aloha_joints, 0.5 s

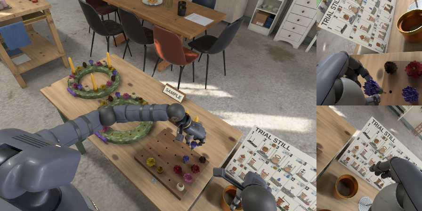R joints 91 82 -66 120 80 -83 37, 469 -364 216, 0 0 -100, 100 0 0, 96, tips 15 -12 123, 21 106 124, 4 106 125, -13 107 122, -28 104 102. L joints 74 4 -64 73 61 -71 8, 597 -119 91, 0 0 -100, -60 80 0, 14, tips 15 -26 124, 15 -67 125, 6 -44 68, -10 -40 61, -21 -40 55. Torso joints 650. Base. Camera 104 -287 869, 53 42 -73, 65 -76 4
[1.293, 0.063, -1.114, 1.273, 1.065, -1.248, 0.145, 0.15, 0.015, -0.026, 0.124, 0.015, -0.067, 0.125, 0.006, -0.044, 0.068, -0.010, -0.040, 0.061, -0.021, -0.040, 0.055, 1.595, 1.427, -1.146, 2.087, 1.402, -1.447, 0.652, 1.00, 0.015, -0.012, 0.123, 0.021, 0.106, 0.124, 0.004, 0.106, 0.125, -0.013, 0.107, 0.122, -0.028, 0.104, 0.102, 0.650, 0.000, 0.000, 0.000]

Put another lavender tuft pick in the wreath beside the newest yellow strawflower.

[1.319, 0.298, -1.022, 1.397, 1.209, -1.333, 0.025, 0.00, 0.016, -0.034, 0.122, 0.016, -0.060, 0.124, 0.007, -0.044, 0.064, -0.010, -0.041, 0.057, -0.021, -0.041, 0.052, 1.596, 1.427, -1.145, 2.086, 1.404, -1.448, 0.650, 1.00, 0.015, -0.012, 0.123, 0.021, 0.106, 0.124, 0.004, 0.106, 0.125, -0.013, 0.107, 0.122, -0.028, 0.104, 0.102, 0.649, 0.000, 0.000, 0.000]
